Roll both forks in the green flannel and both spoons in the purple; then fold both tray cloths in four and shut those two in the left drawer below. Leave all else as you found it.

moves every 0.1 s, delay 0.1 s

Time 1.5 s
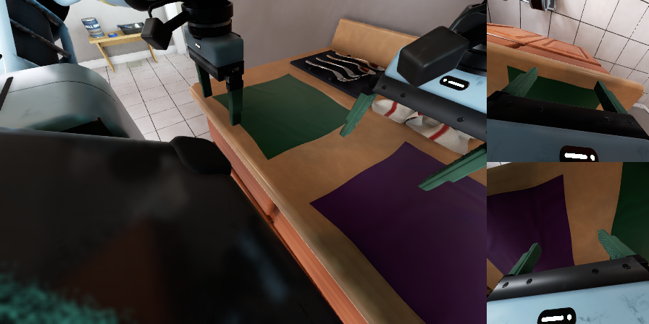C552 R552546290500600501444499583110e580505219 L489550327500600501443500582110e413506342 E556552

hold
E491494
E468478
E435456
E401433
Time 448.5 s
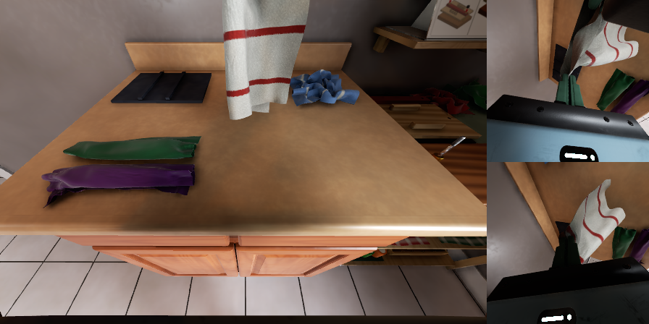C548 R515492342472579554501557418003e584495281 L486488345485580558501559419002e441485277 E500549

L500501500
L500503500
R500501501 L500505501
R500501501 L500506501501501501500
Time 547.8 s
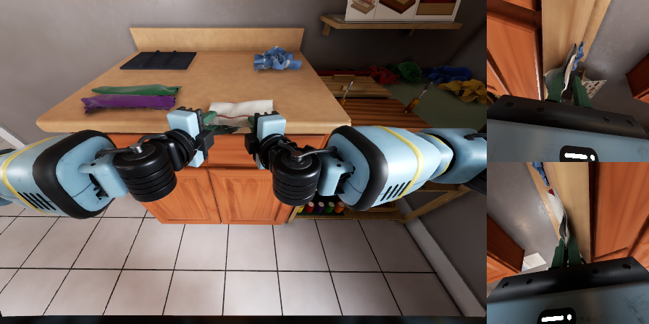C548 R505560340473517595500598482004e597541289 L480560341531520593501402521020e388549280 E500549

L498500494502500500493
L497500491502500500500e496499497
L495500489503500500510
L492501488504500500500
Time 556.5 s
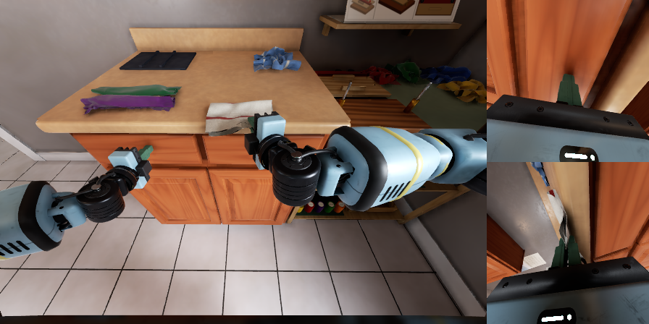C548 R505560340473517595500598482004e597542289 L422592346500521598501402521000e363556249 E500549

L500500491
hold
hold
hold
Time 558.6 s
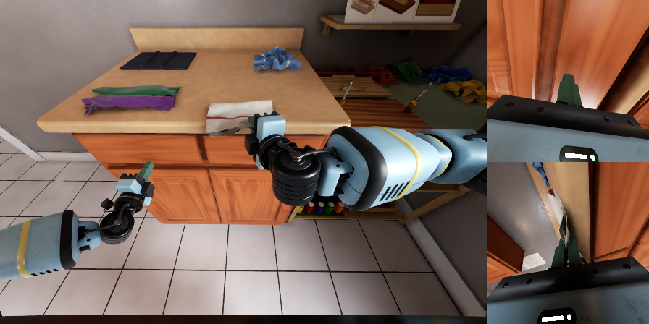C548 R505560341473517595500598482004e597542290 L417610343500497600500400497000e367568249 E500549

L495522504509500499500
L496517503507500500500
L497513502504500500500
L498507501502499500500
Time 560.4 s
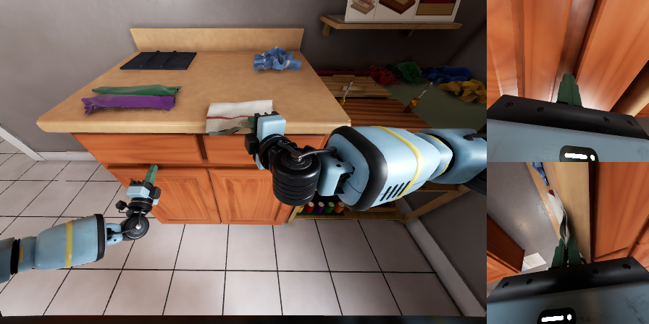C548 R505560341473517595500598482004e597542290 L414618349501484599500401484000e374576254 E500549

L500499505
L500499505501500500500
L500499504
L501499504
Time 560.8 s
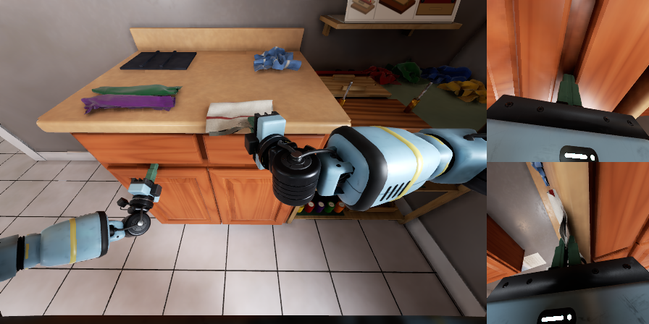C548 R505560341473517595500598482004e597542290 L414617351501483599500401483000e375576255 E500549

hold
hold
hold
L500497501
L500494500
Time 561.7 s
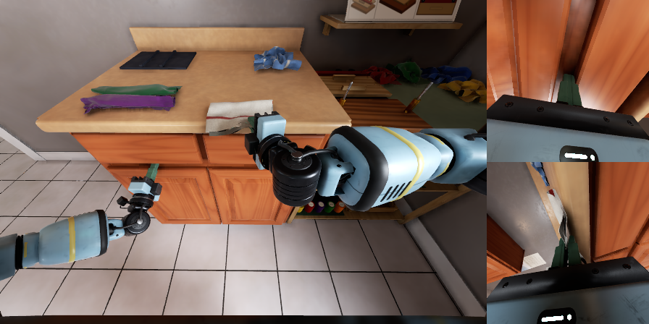C548 R505560340473517595500598482004e597541289 L415617351501486599501401486000e374575255 E500549

hold
hold
hold
hold
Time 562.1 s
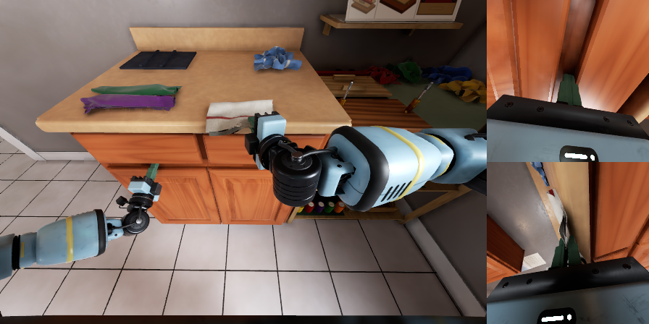C548 R505560340473517595500598482004e597541289 L415617351501488599501401488000e374575254 E500549

L500486499
L500486498
L500487497
L500487496
L500487494
L500487493
L500487493
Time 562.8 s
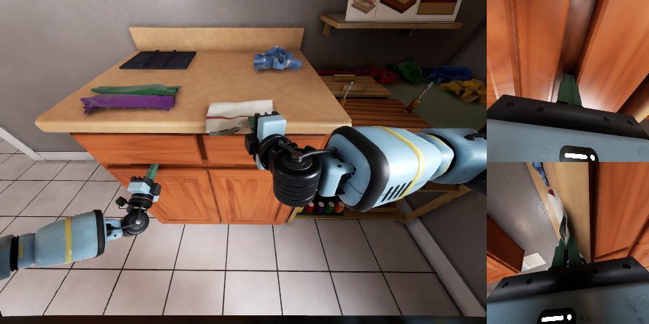C548 R505560340473517595500598482004e597541289 L415617350501488599501401488000e374575253 E500549

L500487492
L500488491
L500488491
hold
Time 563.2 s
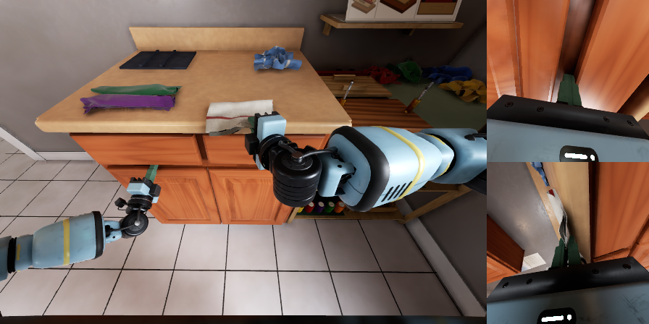C548 R505560340473517595500598482004e597541289 L415617349501488599501401488000e373575253 E500549

hold
hold
hold
L499488497
L499488495
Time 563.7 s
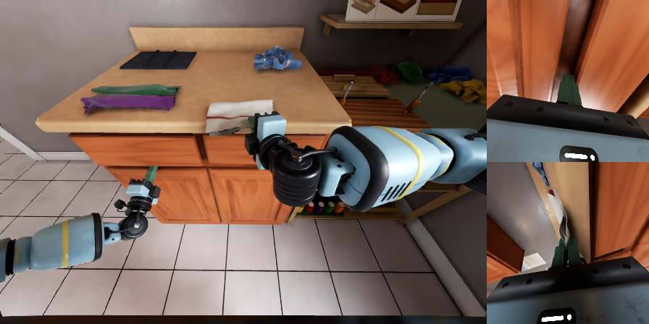C548 R505560340473517595500598482004e597541289 L415617348501487599501401487000e373575253 E500549

L499487492
L499487488
L499488486
L499487484
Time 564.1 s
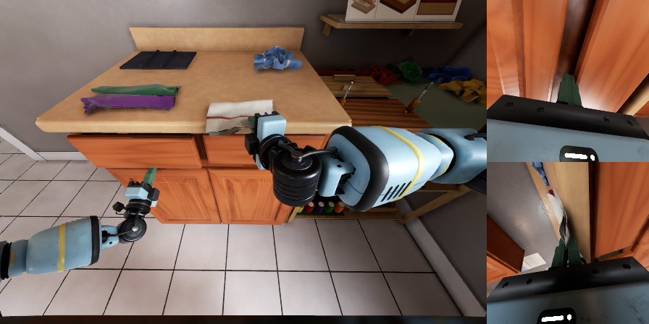C548 R505560340473517595500598482004e597541289 L415617344501487599501401487000e371574250 E500549

L499487483
L499487482
L499487483
L499487483
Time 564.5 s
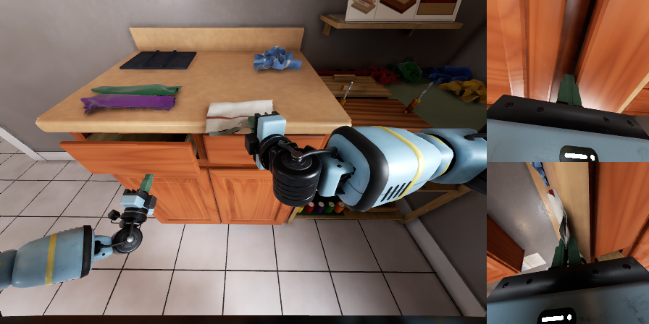C548 R505560340473517595500598482004e597541289 L415617337501487599501401487000e369574246 E500549

L499487482
L498487482
L498487482
L498488483505499498500
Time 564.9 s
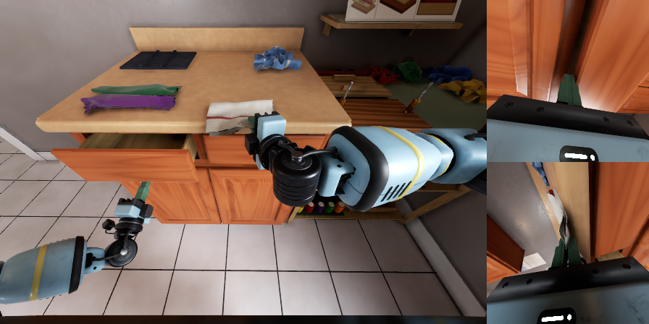C548 R505560340473517595500598482004e597541289 L415617329501487599501401487000e367573242 E500549

L498488483
L498488482
L498488482
L498488482
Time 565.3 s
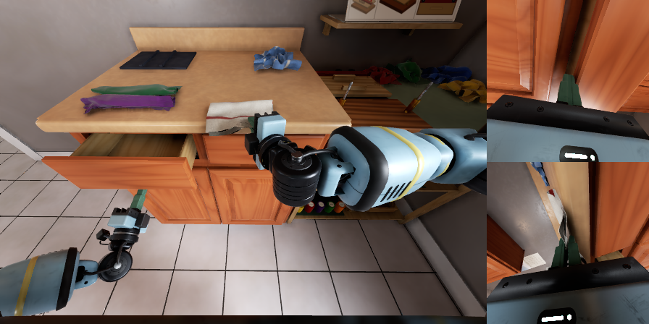C548 R505560340473517595500598482004e597541289 L415617321501487599501401487000e365572239 E500549

L498488482
L498488482
L498488482
L498488482
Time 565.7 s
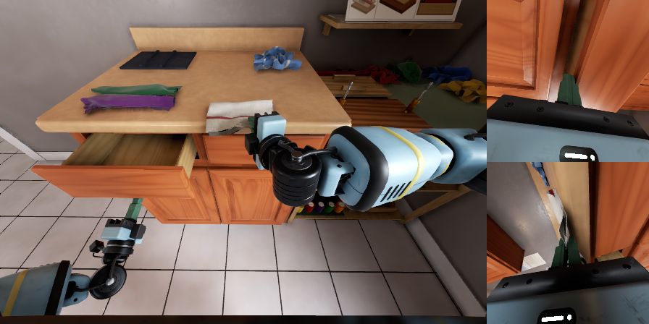C548 R505560340473517595500598482004e597541289 L415617314501488599501401488000e364572235 E500549

L498488482
L497489483
L497489483
L497489486
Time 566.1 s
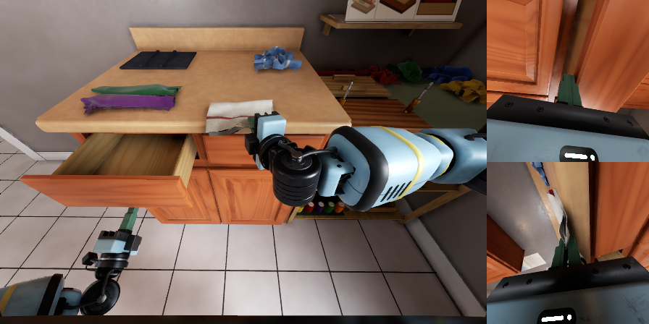C548 R505560340473517595500598482004e597541289 L415617306502487599501401487000e362571232 E500549

L497489490
L497489495
hold
hold
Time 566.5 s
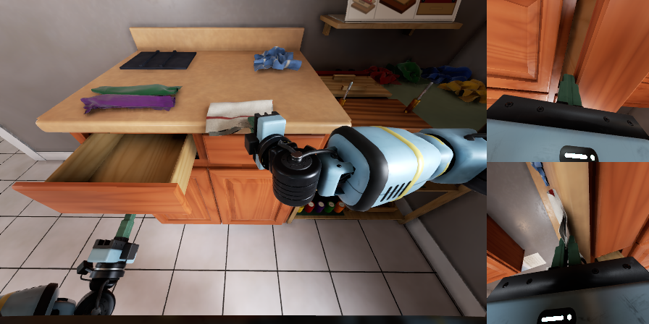C548 R505560340473517595500598482004e597541289 L415617303502487599501401487000e362571231 E500549

hold
L498489498
L498490496
L498490494
L498490494
L498490494
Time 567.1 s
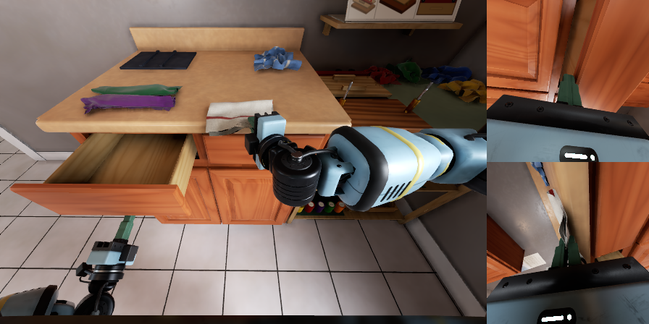C548 R505560340473517595500598482004e597541289 L415617301502487599501401487000e362571231 E500549

L498490494
L498491494
L498491494
L499491493
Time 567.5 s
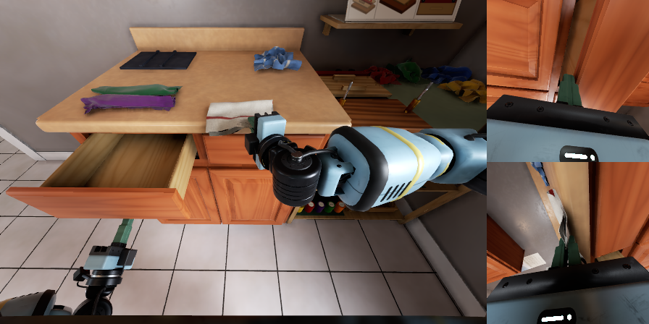C548 R505560340473517595500598482004e597541289 L415617299502487599501401487000e362571230 E500549

L499491493
L499491493
L499491493
L499491493
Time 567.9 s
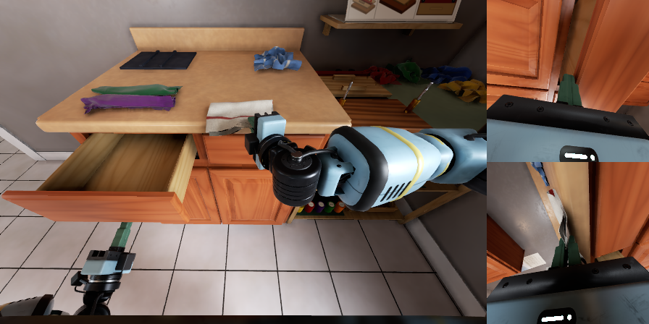C548 R505560340473517595500598482004e597541289 L415617296502487599501401487000e362571229 E500549

L499491494
L500491494
L500491493
L500491493
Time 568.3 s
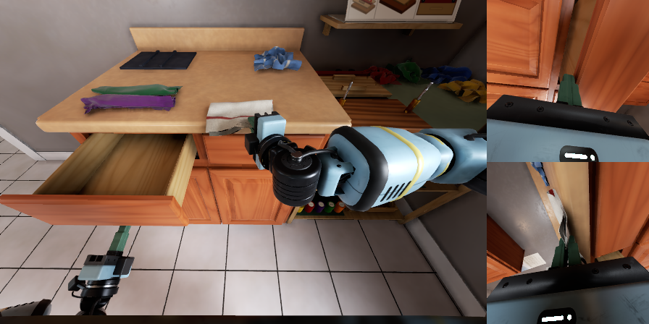C548 R505560340473517595500598482004e597541289 L415617294502487599501401487000e361570228 E500549

L500491493
L500491493
L500491493
L500491494
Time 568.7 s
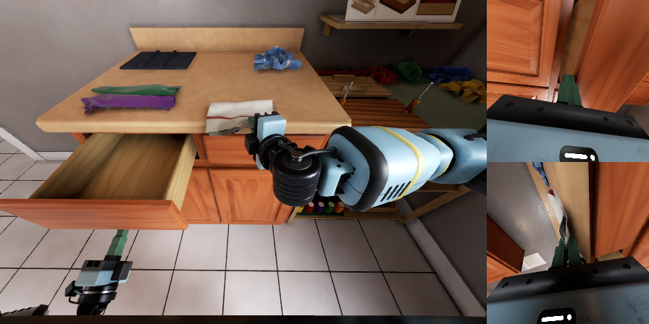C548 R505560340473517595500598482004e597541289 L415617291502487599501401487000e361570227 E500549

L500491493
L500491493
L500491493
L500491493
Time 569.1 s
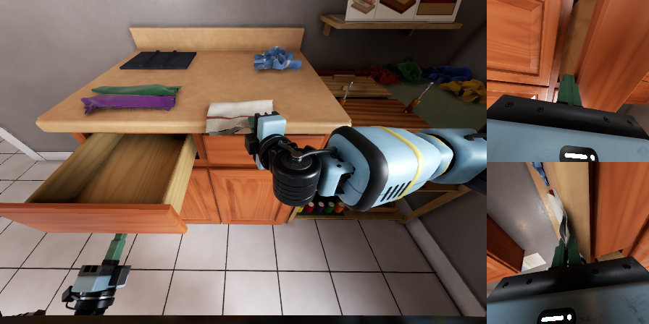C548 R505560340473517595500598482004e597541289 L415617289502487599501401486000e361570226 E500549

L500491493
L500491493
L500491493
L500491493
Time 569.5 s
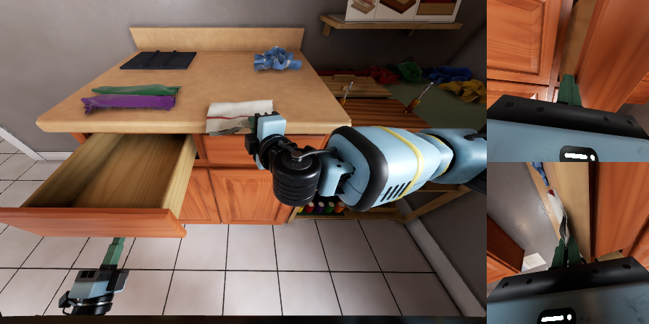C548 R505560340473517595500598482004e597541289 L415617286502487599501401487000e361570225 E500549

L500492493
L500491493
L500492493504499499500
L500492493
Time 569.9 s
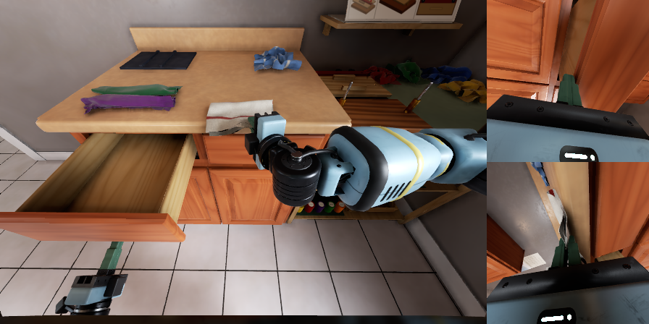C548 R505560340473517595500598482004e597542289 L415617284502487599501401487000e361570225 E500549

L500491493
L500491493
L500492493
L500492493
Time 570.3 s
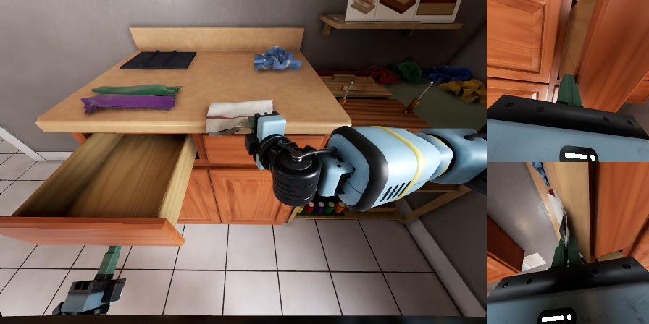C548 R505560340473517595500598482004e597541289 L415617281501486599501401486000e361570224 E500549

L500491493
L500491493
L500492493
L500492493
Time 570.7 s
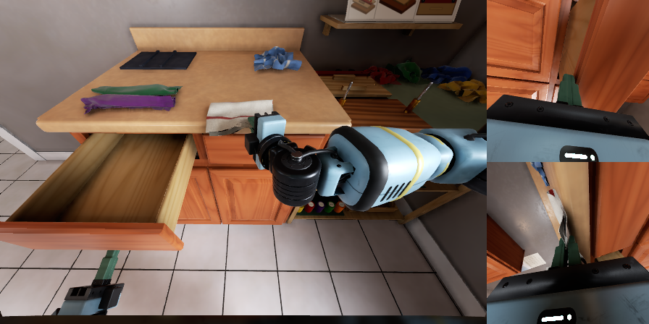C548 R505560340473517595500598482004e597541289 L415616279501487599502401486000e361570223 E500549

L500492493504499498500
L500492493
L500492493
L500492493
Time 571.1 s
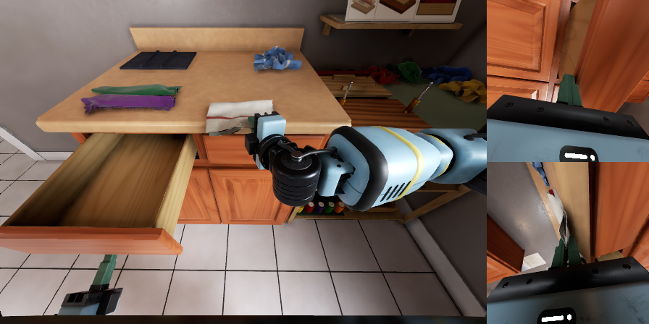C548 R505560340473517595500598482004e597542289 L415616276501486599501401486000e361571222 E500549

L500492493
L500492493
L500492493
L500492493
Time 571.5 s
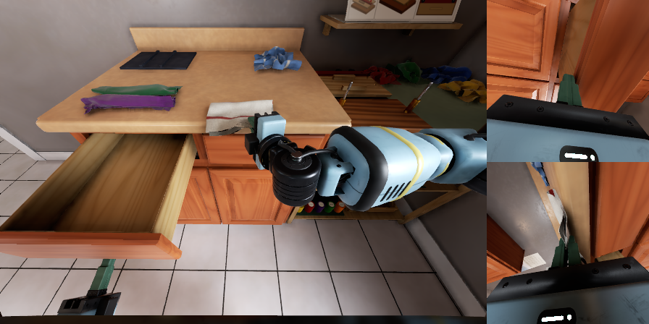C548 R505560340473517595500598482004e597542289 L415616274501486599501401486000e361571222 E500549

L500492493
L500492492
L500492492
L500492493
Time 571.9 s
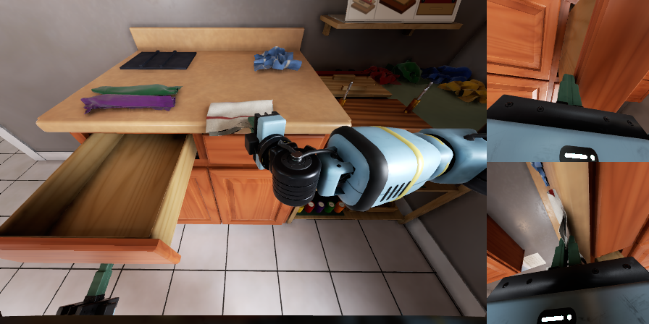C548 R505560340473517595500598482004e597542289 L415616271501486599501401486000e361571221 E500549

L500492493
L500492493
L500492493
L500492494
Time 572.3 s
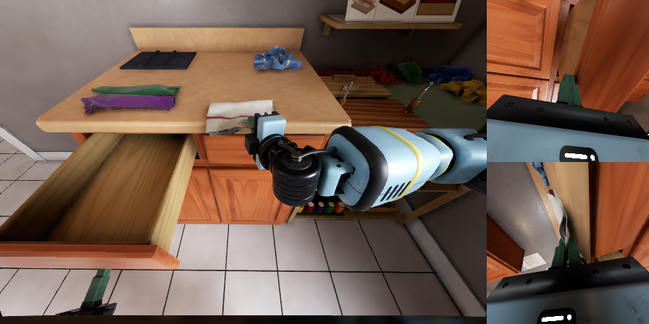C548 R505560340473517595500598482004e597542289 L415616269501486599501401486000e361571220 E500549

hold
hold
L500493499
L501496499
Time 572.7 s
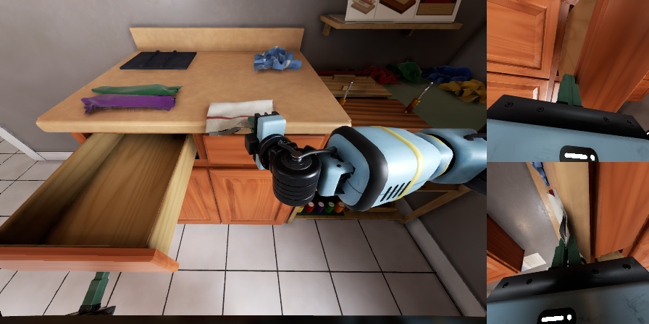C548 R505560340473517595500598482004e597542289 L415616268501486599501401486000e361571220 E500549

L501501499
L501506498
L501510496
L500509490
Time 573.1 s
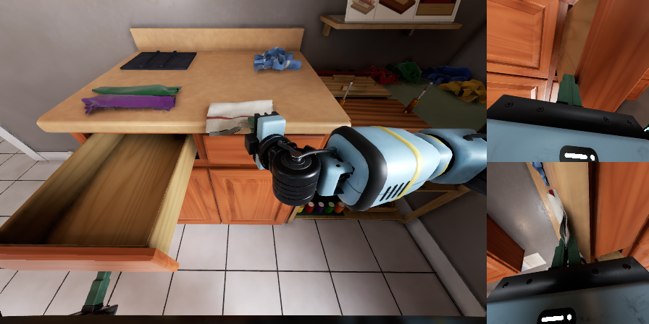C548 R505560341473517595500598482004e597542290 L415618268501483599500401483000e362574220 E500549

L500506484
L500503481
L500501482
L501499485
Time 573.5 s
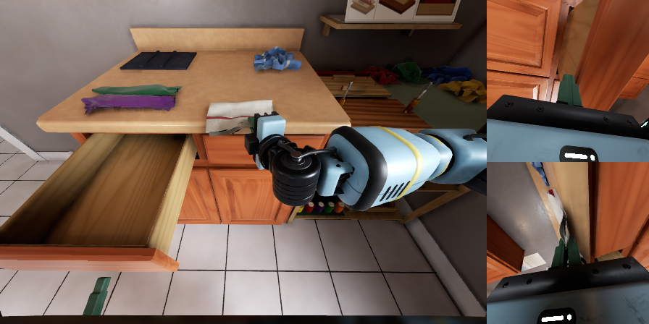C548 R505560341473517595500598482004e597542290 L416620260501483599500401483000e362576218 E500549

L500498489
L500498494
hold
hold
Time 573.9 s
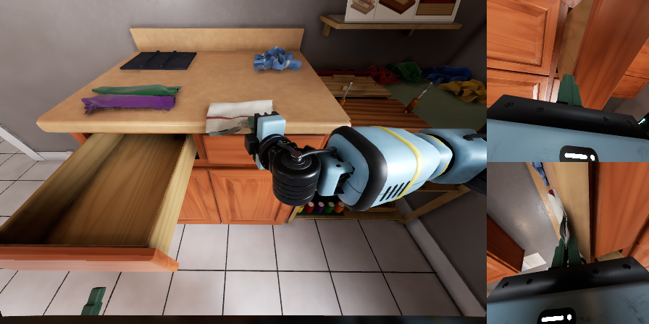C548 R505560341473517595500598482004e597542290 L416619257501483599500401483000e362576217 E500549

hold
R500500500 L500499500
Re500499499 L500497500e500497497
R500501500e500497499 L500495500e500494493
Re499496498 L500493500e500492492
Re499496498 L500490500e500490492
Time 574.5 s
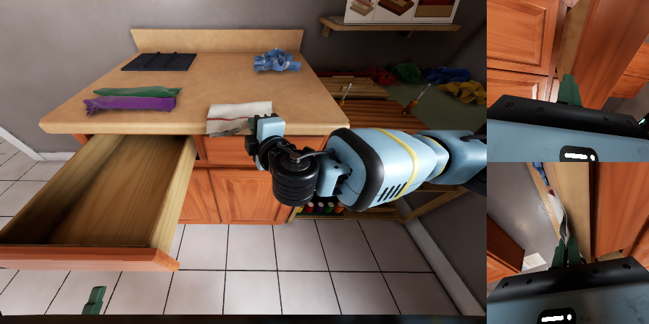C548 R505563341473517595500598482004e597543290 L416619258501483599500401483000e362576216 E500549

Re499495498 L500488500e500488492
R500501500e499494498 L500487500e500487492
Re499493497 L499485500501500500500e500485493
Re499493497 L500483500e500484493
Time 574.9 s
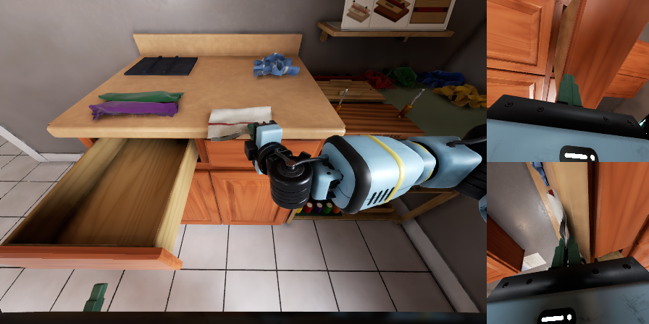C548 R505569343473517595500598482004e597546290 L416619260501482598500402482000e362576214 E500549

R500501500e499492497 L500482500e500482493
Re498491497 L500481500e500481493
Re498490497 L500480500e500480493
Re498491497 L500479500e499480494
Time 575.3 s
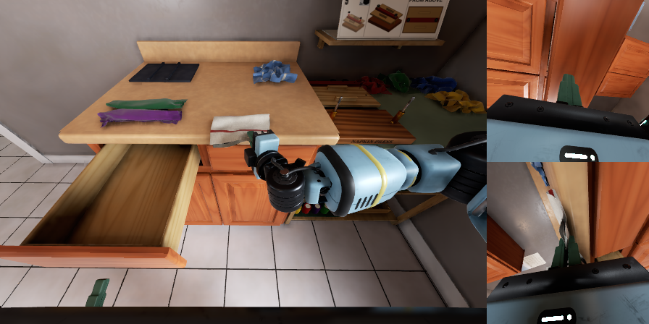C548 R505577345473517595500598482004e596551291 L416619262501482598500402482000e362576213 E500549

Re498492497 L500478500e499479494
Re498491496 L500477500e499479494
R500501500e498490496 L500477500e499478494
Re497490496 L500477500e499478494
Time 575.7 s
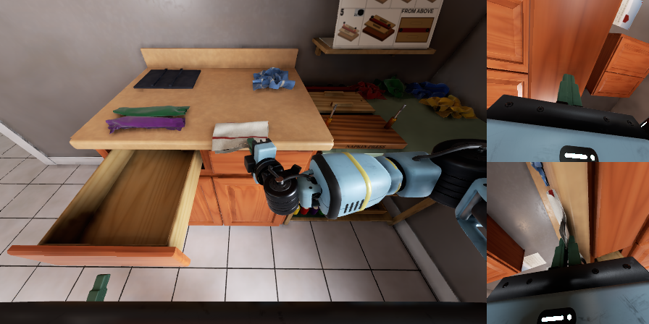C548 R505586347473517595500598482004e595555292 L416618264501482598500402482000e361575213 E500549

Re497490496 L499479500e500479494
Re497489496 L499480500e500480495
Re497489495 L500481500e501481495
Re496488495 L500480500e501481494
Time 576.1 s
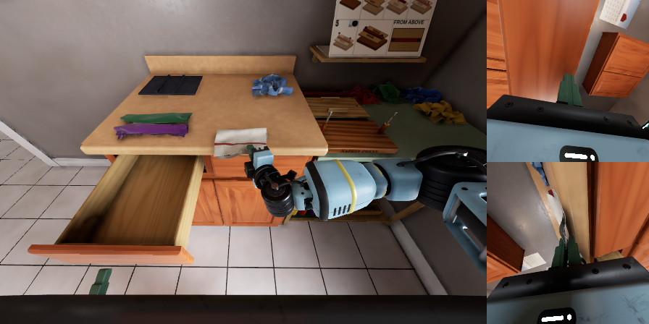C548 R505595350473517595500598482004e593560293 L416618267501482598500402482000e361575214 E500549

Re496488495 L500480500e501481493
R501500500e495488494 L500481500e501482494
Re495487494 L500483500e502483494
R500499500e494486494 L500485500e503484493
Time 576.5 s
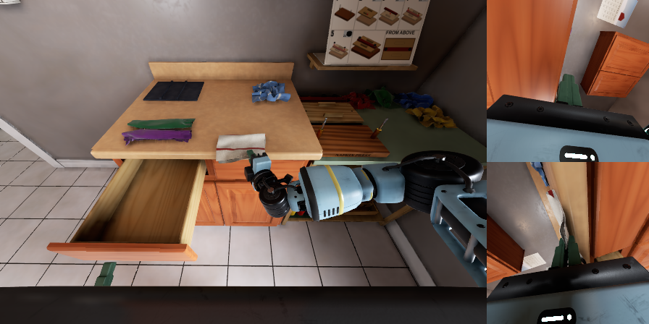C548 R505605354473517595500598482004e591564295 L416620271501482598500402482000e361576215 E500549

Re493486493 L500487500e503485492
Re494489494 L500489500e503488493
R500500500e496492495 L500491500e502491494
Re497495497 L500492500e501493494
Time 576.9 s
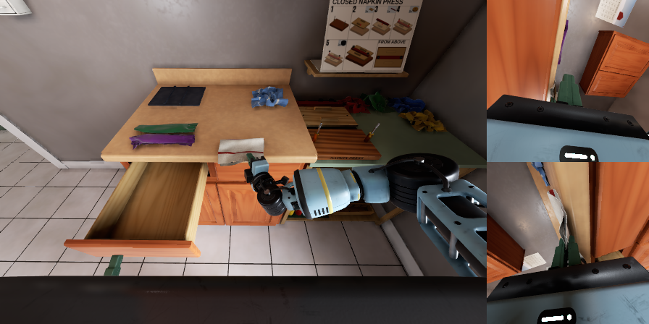C548 R505613359473517595500598482004e588568297 L416623276501482598500402482000e362579216 E500549

L500494499e501495494
R500498500 L500497499e501497495
hold
L500499500500499500500
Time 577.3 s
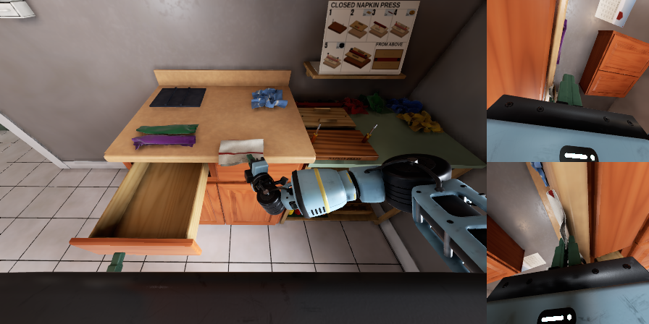C548 R506615360473517595500598482004e588569297 L416624277501482598500402482000e362579216 E500549

hold
L500499500500500500500
hold
L500498502
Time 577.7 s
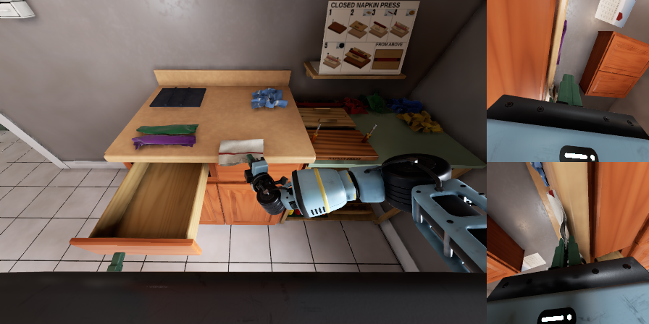C548 R505615360473517595500598482004e588569297 L416624277501483598500402483000e362579215 E500549

L502494506498501500500
L504489511495501500510
L506483516492502500508
L508480521490503500504
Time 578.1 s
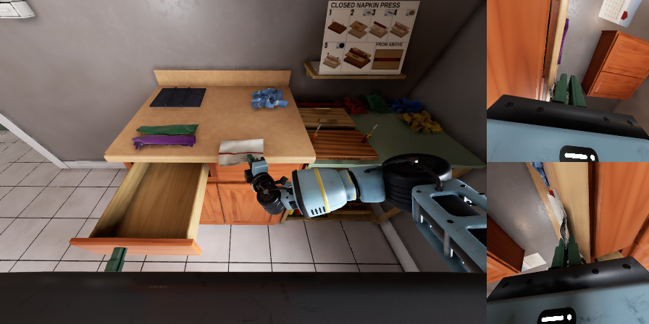C548 R505615360473517595500598482004e588569297 L417620281502490599500401490008e360575217 E500549

L511480526489503500500
L515482529488504500512
L520485532490504500500
L524489534493505500509
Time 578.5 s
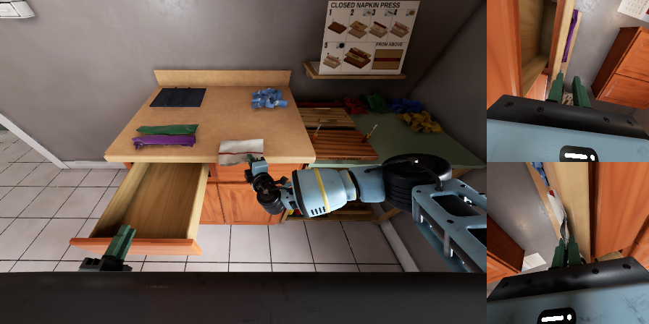C548 R505615360473517595500598482004e588569297 L424612294507506600500400506019e358569222 E500549

L528492537494505500500
L530494539494505500509
L532496539494505500500
L532497539494505500509
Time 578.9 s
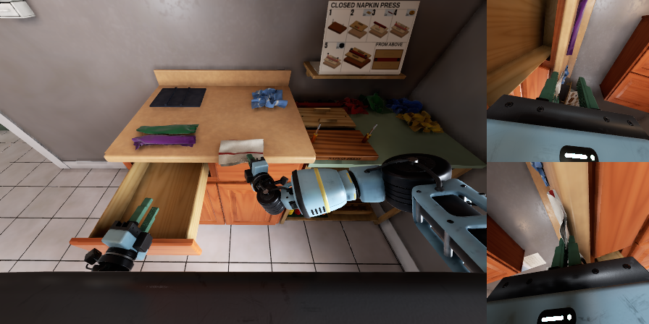C548 R505615360473517595500598482004e588569297 L436610310513514598500401515037e362579228 E500549

L533499539494505500500
L535501537495505500505e522528533
L536504535497505500500e525526534
R500500500 L537506534498505499505e528524532
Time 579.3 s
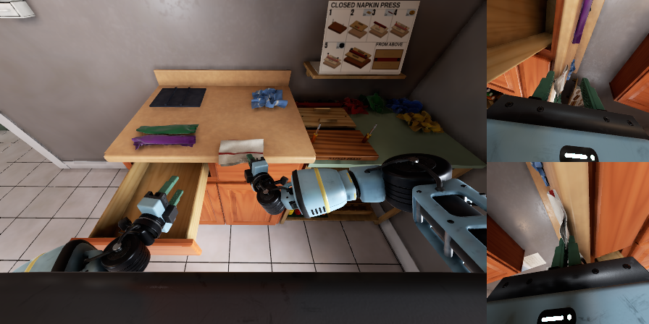C548 R505615360473517595500598482004e588568297 L451610326520521596501402521051e372591241 E500549

L539507532499505499500e530522530
L539509530499505499505
L537510529499505499500
L533509527500505500500
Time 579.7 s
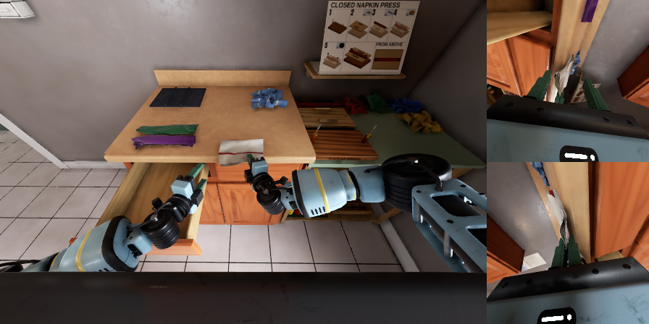C548 R505615360473517595500598482004e588569297 L467614340527522594501403522061e385600254 E500549

L528509522500504500500
L522508517501503499500
L515505512
L509503507501501500500
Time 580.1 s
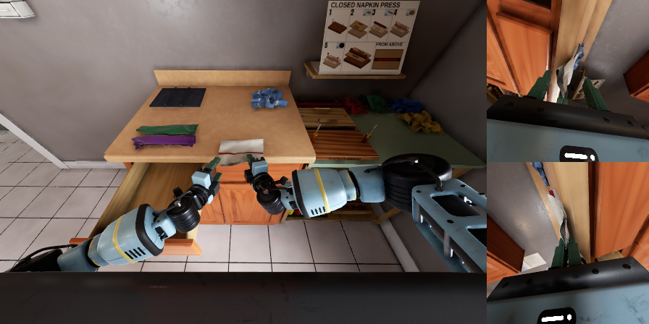C548 R505615360473517595500598482004e588569297 L477618348531520593501402521061e394604260 E500549

L504502503
hold
L500500500
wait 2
L501500502
